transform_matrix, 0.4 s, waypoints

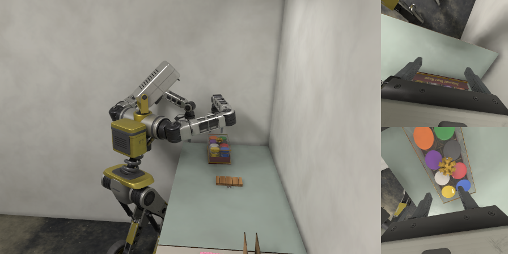R 492 -190 192, 1 -1 -100, 46 -89 1, 64. L 410 -39 133, 0 0 -100, 79 61 -1, 104. Base. Camera -1139 -1236 938, 74 57 -35, 61 -79 2
right matrix: 0.890 0.457 0.011 0.492 0.457 -0.890 -0.007 -0.190 0.006 0.011 -1.000 0.192; gripper: 0.064
left matrix: -0.608 0.794 -0.003 0.410 0.794 0.608 -0.005 -0.039 -0.002 -0.005 -1.000 0.133; gripper: 0.104
base: 0.000 0.000 0.000

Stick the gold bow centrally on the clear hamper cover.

right matrix: 0.890 0.456 0.003 0.475 0.456 -0.890 -0.009 -0.191 -0.002 0.009 -1.000 0.189
left matrix: -0.608 0.794 -0.003 0.411 0.794 0.608 -0.004 -0.039 -0.002 -0.005 -1.000 0.133
base: 0.000 0.000 0.001
